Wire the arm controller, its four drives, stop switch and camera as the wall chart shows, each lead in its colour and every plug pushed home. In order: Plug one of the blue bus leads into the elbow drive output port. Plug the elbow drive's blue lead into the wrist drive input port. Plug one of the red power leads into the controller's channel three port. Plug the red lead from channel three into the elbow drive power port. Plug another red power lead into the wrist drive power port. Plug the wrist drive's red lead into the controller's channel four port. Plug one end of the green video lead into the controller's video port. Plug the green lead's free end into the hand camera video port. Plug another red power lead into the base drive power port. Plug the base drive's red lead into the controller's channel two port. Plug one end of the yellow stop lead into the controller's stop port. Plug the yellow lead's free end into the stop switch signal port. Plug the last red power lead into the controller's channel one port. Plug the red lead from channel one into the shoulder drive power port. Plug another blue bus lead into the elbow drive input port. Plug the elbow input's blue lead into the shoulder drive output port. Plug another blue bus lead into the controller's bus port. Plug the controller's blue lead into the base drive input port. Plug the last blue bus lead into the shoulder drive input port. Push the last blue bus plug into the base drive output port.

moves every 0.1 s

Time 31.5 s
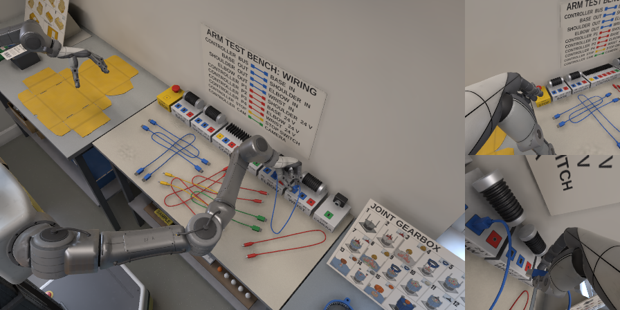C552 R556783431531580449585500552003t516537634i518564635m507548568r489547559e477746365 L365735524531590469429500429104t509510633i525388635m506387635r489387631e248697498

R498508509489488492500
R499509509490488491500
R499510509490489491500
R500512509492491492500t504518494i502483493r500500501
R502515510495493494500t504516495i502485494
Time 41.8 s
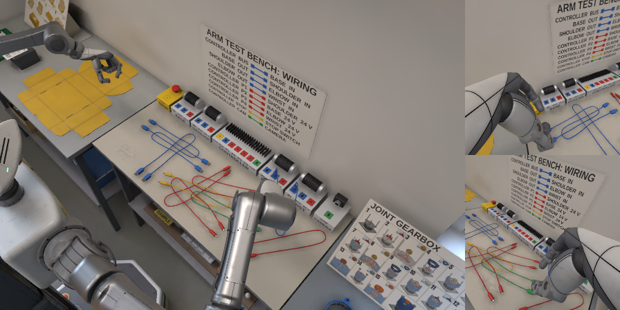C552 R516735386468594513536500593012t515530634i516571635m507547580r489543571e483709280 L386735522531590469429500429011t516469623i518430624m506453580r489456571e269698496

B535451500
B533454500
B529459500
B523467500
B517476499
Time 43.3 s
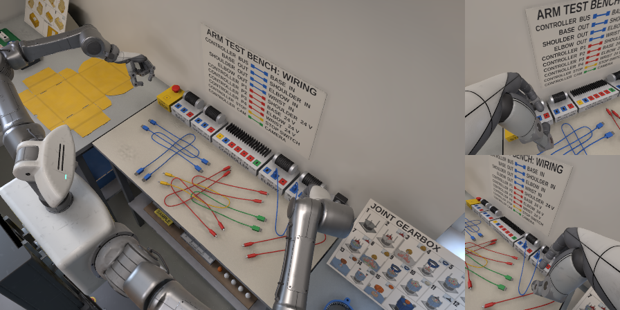C552 R547735381468594513536500593012t515530634i516571635m507547580r489543571e515708276 L418735517531590469429500429011t516469623i518430624m506453580r489456571e301697491

hold
L501500499
L503502498499500500500
L509506495497499501500
L516511493494498501500
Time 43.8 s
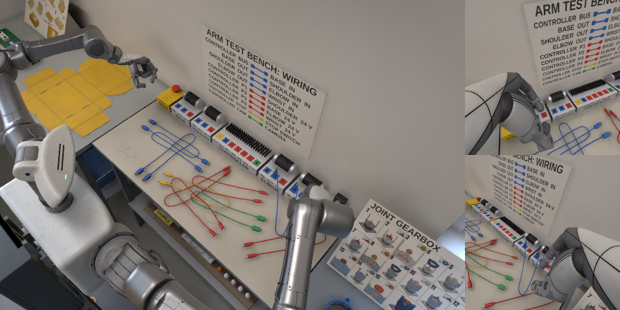C552 R547735381468594513536500593012t515530634i516571635m507547580r489543571e515708276 L421737516530589466430497429011t516469623i518430624m506453580r489456571e303698493

L523515490492497502500
L529518486491496503500
L535522482491496504500e536511521
L540524477490495505500e543509521
L545525472491494506500
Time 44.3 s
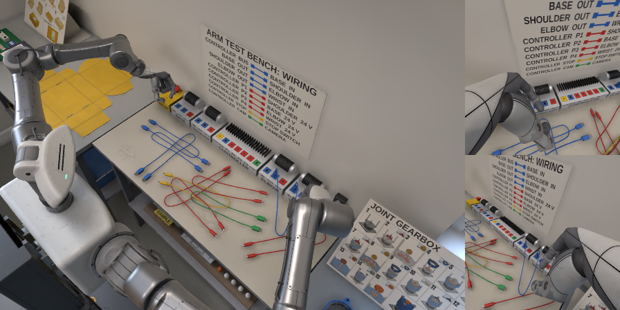C552 R547735382468594513536500593012t515530634i516571635m507547580r489543571e515708276 L440749506527584452437478426011t516469623i518430624m506453580r489456571e320705503

L549527467492494507500
L551528463493493508500
L552528459495491509500e571504511
L552527455498490508500e577498504
L549526452502490508500e576497498
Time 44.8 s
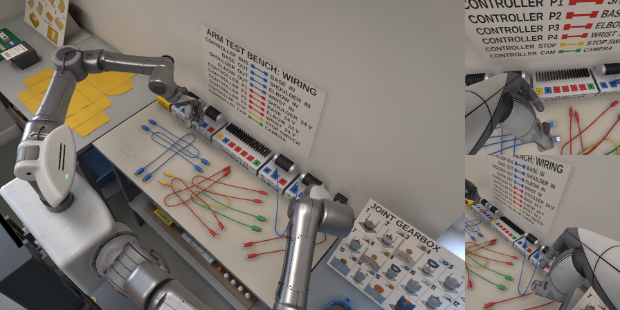C552 R548735382468594512536500593012t515530634i516571635m507547580r489543571e515708276 L469765483521582448454461420011t516469623i518430624m506453580r489456571e357708510

L547525451504490507500e580496490
L544523452507489505500e578492483
L540521453509489502500e575492476
L536518455510489499500e570490470
L532516458511490497500e565489465
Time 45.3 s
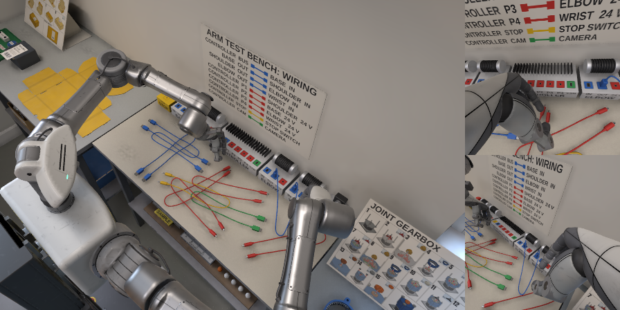C552 R548735381468594513536500593012t515530634i516571635m507547580r489543571e515708275 L492778458526590464473471408011t516469623i518430624m506453580r489456571e398704500

L528513461512491495500e559489462
L524510465512492494500e552492461
L521507468511494492500e545493461
L517505472509495491500e536493464
L513503476508496492500e530494467
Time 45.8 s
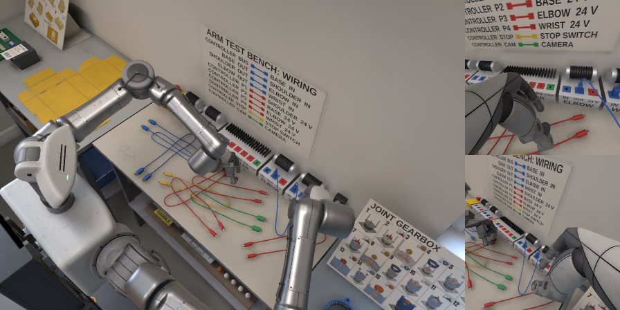C552 R548735381468594513536500593012t515530634i516571635m507547580r489543571e515708276 L506783441541590486483492402011t516469623i518430624m506453580r489456571e424699479

L510502481506497493500e523498473
L507501485504498494500e517498478
L504501491503499496500e511499485
L501499495502500498500
L499499499
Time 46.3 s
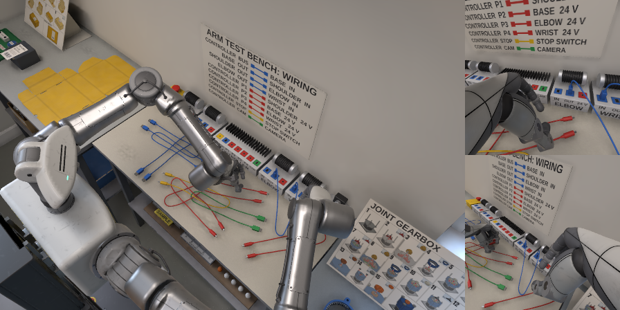C552 R548735381468594513536500593012t515530634i516571635m507547580r489543571e515708276 L509783436548587492485500401011t516469623i518430624m506453580r489456571e432697469

hold
hold
hold
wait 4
L503506500
L508514499
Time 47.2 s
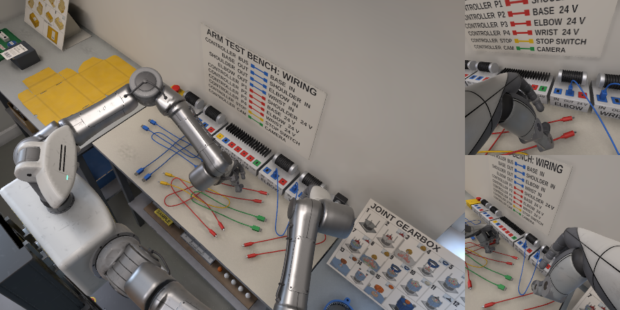C552 R548735381468594513536500593012t515530634i516571635m507547580r489543571e515708276 L510785436548587492485500401011t516469623i518430624m506453580r489456571e432698469

L513521498
L516525498501501499500
L517530497
L517533498
L515532498500501499500
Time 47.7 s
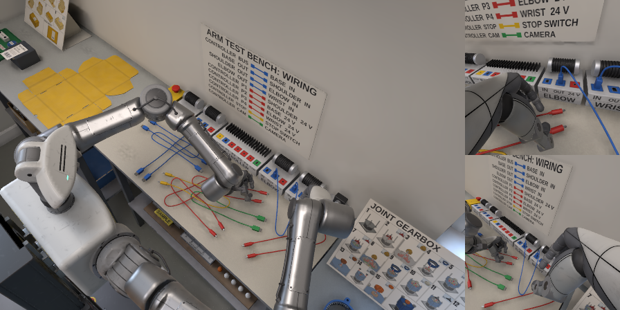C552 R548735381468594513536500593012t515530634i516571635m507547580r489543571e515708276 L519800435548587493484501401011t516469623i518430624m506453580r489456571e438711463

L512530498
L508525499
L504520500
L502515499
L500511500
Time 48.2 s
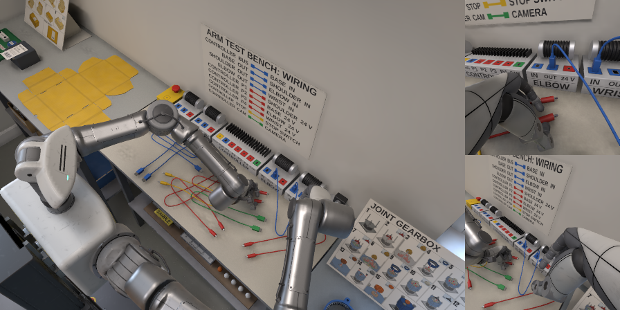C552 R548735381468594513536500593012t515530634i516571635m507547580r489543571e515708276 L524813434548587492483501402011t516469623i518430624m506453580r489456571e441722458

L499505500
hold
Li499500500
hold
Lt500499500i499502500
L499501500t501495500i501505500
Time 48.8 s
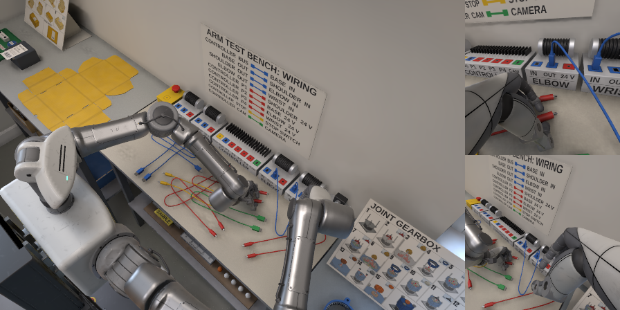C552 R548735381468594513536500593012t515530634i516571635m507547580r489543571e515708276 L524815434549587492483501402011t517468622i518430624m506453580r489456571e441723458

L499500500499501500500
Lt501496500i501505500
Lt501496500i500505500
Lt501496500i500505500
Lt500501500i499500500
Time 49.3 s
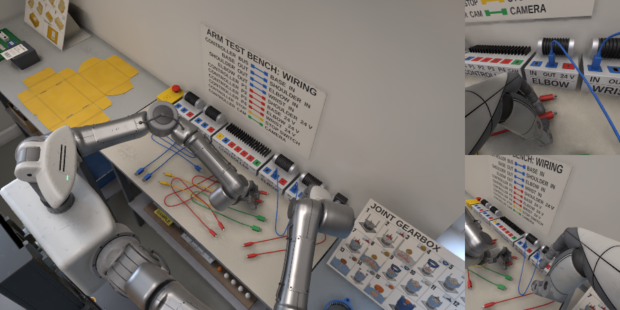C552 R548735381468594513536500593012t515530634i516571635m507547580r489543571e515708276 L524815434548587491482500402001t518462622i519437624m506453580r489456571e440723458

Lt501489496i502512494m500500498r500500499
Lt503477489i505523485m500500496r500500497
Lt503473487i506525483
L498498500t502478491i504520488m500500497r500500497
L497492500t501484494i503514493m500500497r500500497
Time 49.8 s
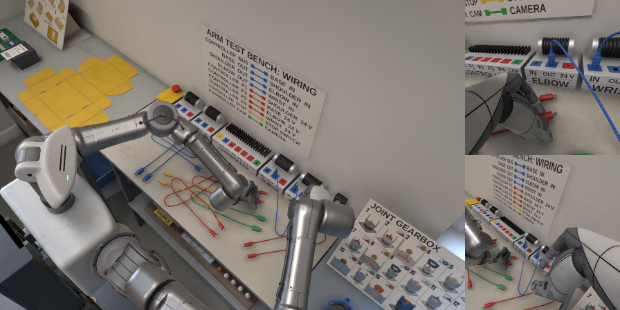C552 R548735381468594513536500593012t515530634i516571635m507547580r489543571e515708276 L524815434548587491482500402000t518461621i519439622m507453576r489456568e440723458

L497484500t501487495i502512494m500500497r500500497
L495476500t501487495m500500497r500499497
L492469501t501487495m500500497r500499497
L488462502500502499500t501485494i503514492m500500497r500499497
L485456505500504498500t502482492i504517490m500500497r500499497
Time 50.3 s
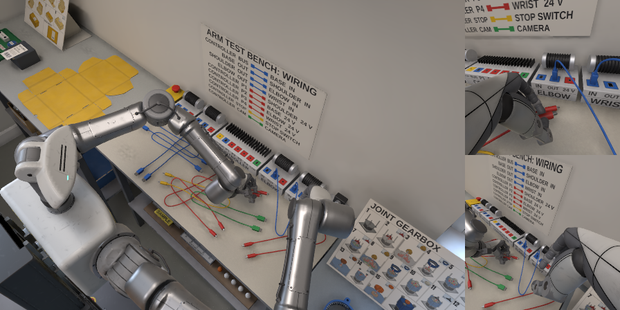C552 R548735381468594513536500593012t515530634i516571635m507547580r489543571e515708276 L521801434549587491481500402000t518461622i519439623m507453571r489455563e438712463

L480453509499506497500t502479490i504520487m500499498
L477451511499508497500t502476488i505522485m500499498r500499498
L474452514499509496500t503473486i506525483m500499499r500499499
L473453515498509496500t503470484i506527481m500499499
L474452514498510496500t503470484
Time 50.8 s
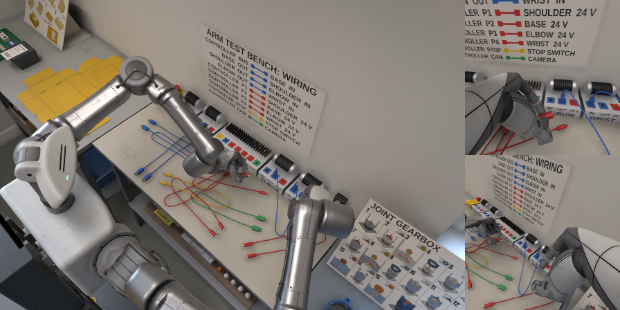C552 R548735381468594513536500593012t515530634i516571635m507547580r489543571e515708276 L509775440553583482467500406000t518460621i519439622m507452568r489453560e422691478

L477450514498511496500t503469484i506528481
L480449513497512495500t503469484
L482448512497512495500t503469483
L483447512497512495500t503470483i506528480e451475517
L485447511496513495500t503470483e451477513
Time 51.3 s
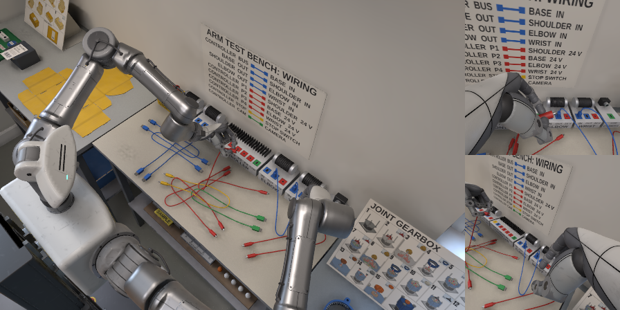C552 R548735381468594513536500593012t515530634i516571635m507547580r489543571e515708275 L499747447555577467448500415000t518460622i519439623m507451568r489453560e396675491

L486447510496513495500t503470483
L487446510496513495500t503470483
L489446510496513495500t503470483
L490445510495513495500t503470483
L490444510495513495500t503470483
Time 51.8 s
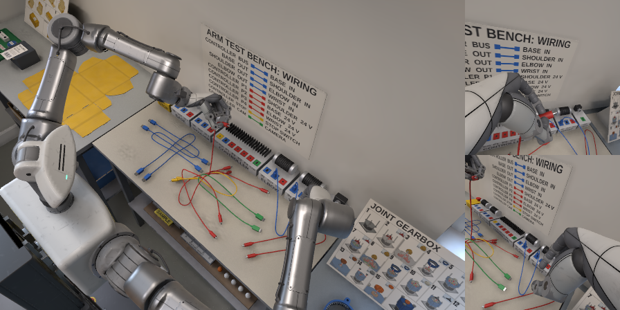C552 R548735381468594513536500593012t515530634i516571635m507547580r489543571e515708275 L493718451551569449429500429000t518460622i519439623m507451568r489453560e372669496

L490444510495512495500t503470483
L491445510495512495500t503470483
L491444510494512496500t503470483
L492445509494511496500t503470483
L492446508495511496500t503470483e504513505
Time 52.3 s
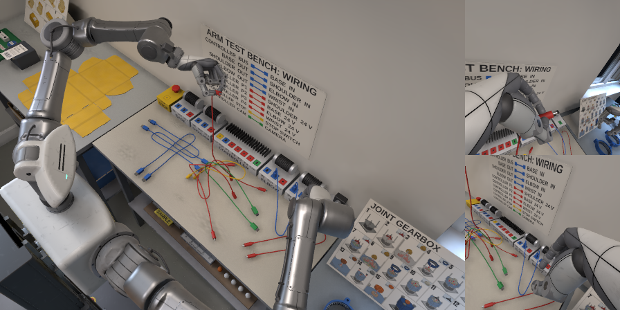C552 R548735382468594513536500593012t515530634i516571635m507547580r489543571e515708275 L488688455543561433416500446000t518460622i519439623m507451568r489453560e364677501

L492446507495510497500t503470483e508507502
L493448506495509497500t503470483e512503500
L494455506496507497500t503470483
L494462505497506498500t503470483
L495469504498504499500t503470483
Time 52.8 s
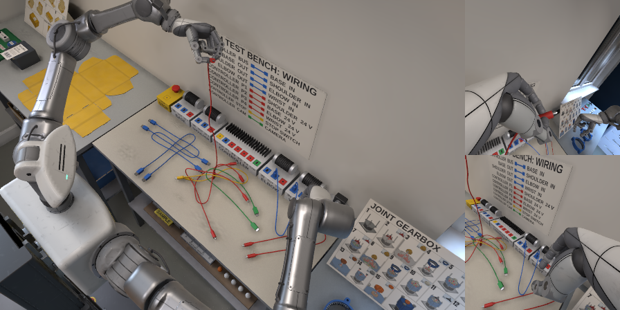C552 R548735381468594513536500593012t515530634i516571635m507547580r489543571e515708275 L485662458534554423409500459000t518460622i519439623m507451568r489453560e369678501

L496476502499503499500t503471484i506526482
L496486500t502476488i505522486m500499499r500499499
Lt501481491i503517490m500499498r500499498
Lt500486494i502513494
L498500501t500486494r500501500
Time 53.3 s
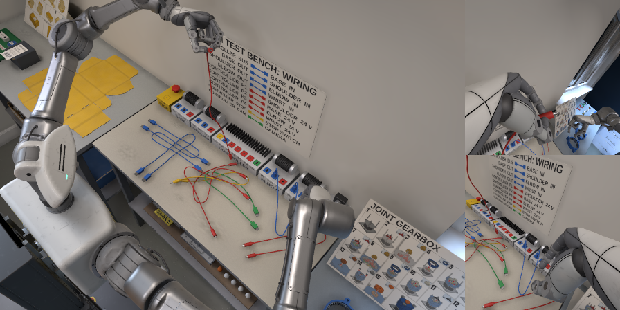C552 R548735381468594513536500593012t515530634i516571635m507547580r489543571e515708275 L484656459532554422408500462000t518460622i520439623m507450566r489453559e371676500

Lt500486494m500501501
Lt500486494i503514493r500500501
Lt500486494r500500501
Lt500486494
Lt500486494
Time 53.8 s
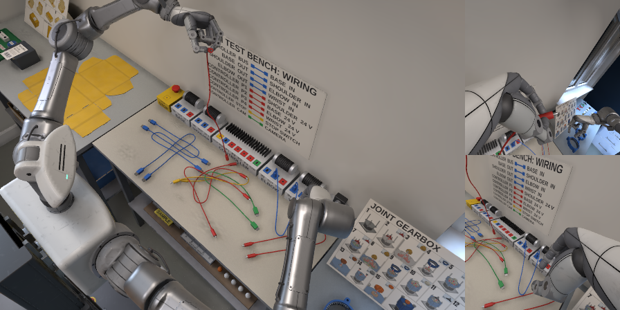C552 R548735381468594513536500593012t515530634i516571635m507547580r489543571e515708275 L484656459532553422408500462000t518460622i520438624m507451567r489453560e371676500

Lt500486494
Lt500486494m500500501
Lt500486494
Lt500486494
Lt500486494
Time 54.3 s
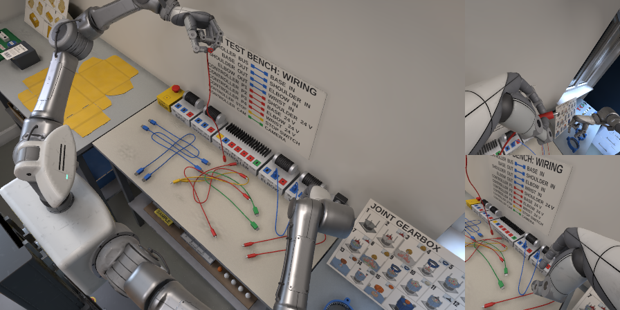C552 R548735381468594513536500593012t515530634i516571635m507547580r489543571e515708275 L484656459532553422408500462000t518460622i520438624m507451568r489453560e371676500

Lt500486494
Lt500486494
Lt500486494
Lt500486494
Lt500486494
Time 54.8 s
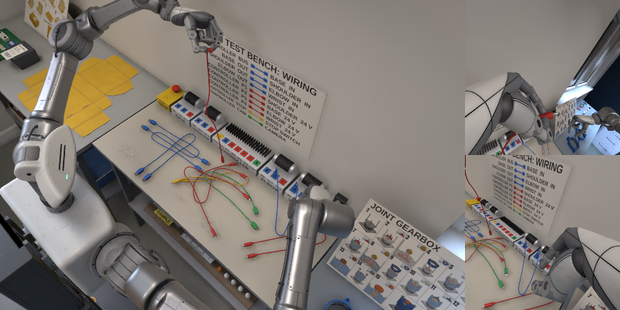C552 R548735381468594513536500593012t515530634i516571635m507547580r489543571e515708275 L484656459532553422408500462000t518460622i520438624m507451568r489453560e371676500

Lt501486494
Lt501486494
Lt501486494
Lt501486494
Lt501486494
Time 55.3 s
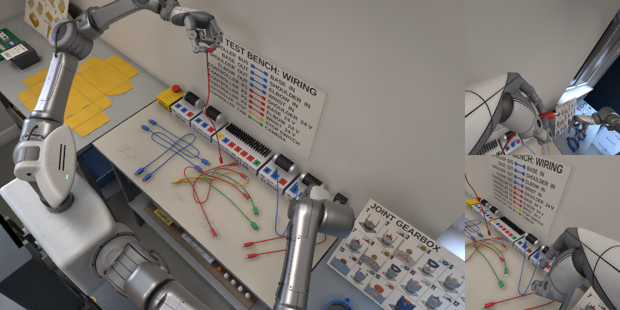C552 R548735381468594513536500593012t515530634i516571635m507547580r489543571e515708275 L484656459532553422408500462000t518460622i520438624m507451568r489453560e371676500

Lt501486494
Lt501486494
Lt501486494
Lt501486494
Lt501486494
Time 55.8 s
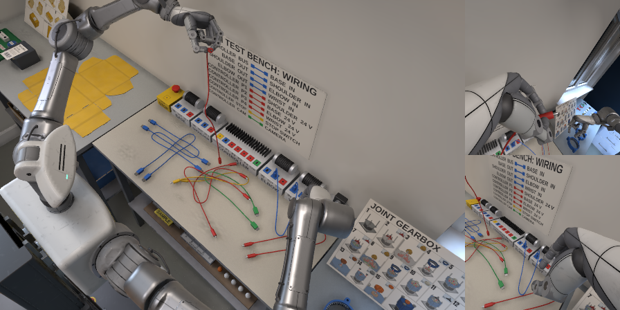C552 R548735381468594513536500593012t515530634i516571635m507547580r489543571e515708275 L484656459532553422408500462000t518460622i520438624m507451568r489453560e371676500

Lt501486494
Lt501486494
Lt501486494
Lt501486494
Lt501486494
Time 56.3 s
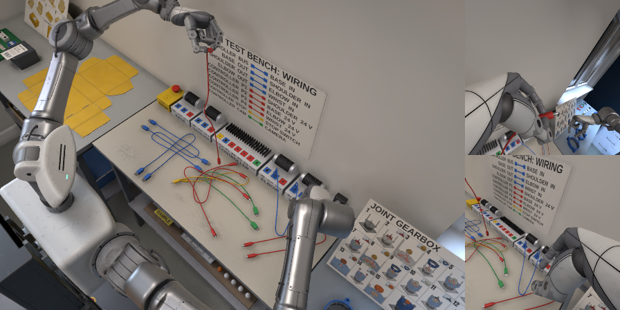C552 R548735381468594513536500593012t515530634i516571635m507547580r489543571e515708275 L484656459532553422408500462000t518460622i520438624m507451568r489453560e371676500

Lt501486494
Lt501486494
Lt501486494
Lt501486494
Lt501486494
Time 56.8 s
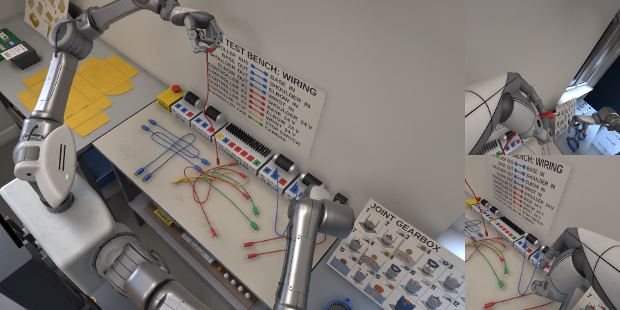C552 R548735381468594513536500593012t515530634i516571635m507547580r489543571e515708275 L484656459532553422408500462000t518460622i520438624m507451568r489453560e371676500

Lt501486494
Lt501486494
Lt501486494
Lt501486494
Lt501486494
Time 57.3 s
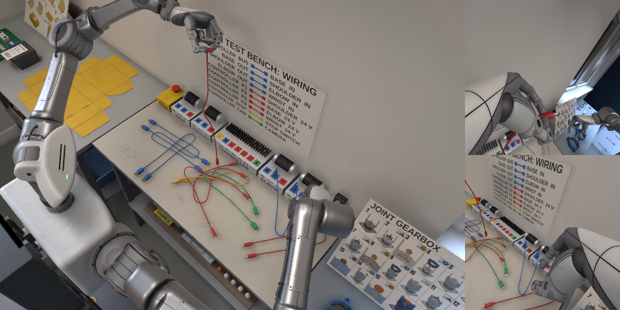C552 R548735381468594513536500593012t515530634i516571635m507547580r489543571e515708275 L484656459532553422408500462000t518460622i520438624m507451568r489453560e371676500

Lt501486494
Lt501486494
hold
L499499494501500500500
L499499484503501501500
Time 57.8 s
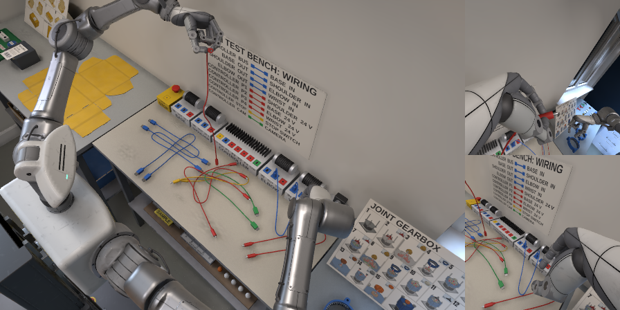C552 R548735382468594513536500593012t515530634i516571635m507547580r489543571e515708275 L484656458532554422408500462000t518460622i520438624m507451568r489453560e371676499

L500499473505502502500
L500500464507503503500
L501502458510503504500e512478485
L501505453513504505500t502485493i502516491e514474481
L501513452515504505500t502485493e517476480
